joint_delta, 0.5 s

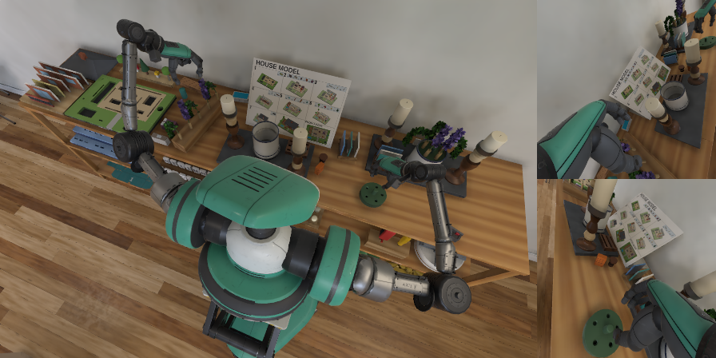R joints 31 74 -5 114 97 -74 -19, 474 -299 922, -4 5 -100, 69 72 1, 45, tips 15 15 124, 24 74 125, 6 75 125, -10 40 66, -21 39 60. L joints 108 69 -41 78 97 -108 -20, 478 429 1178, 1 0 -100, -82 58 -1, 64, tips 14 -7 125, 24 -86 126, 7 -86 125, -10 -40 66, -21 -39 60. Torso joints 173. Base. Camera -129 -118 1815, 45 20 -87, 36 -93 -2

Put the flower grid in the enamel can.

R410530550506508544440498t500503500i500501500m500500500r500501500l500499500 L500500500500500500500501t500500500i500500500m500500500r500500500l500500500 B500500500
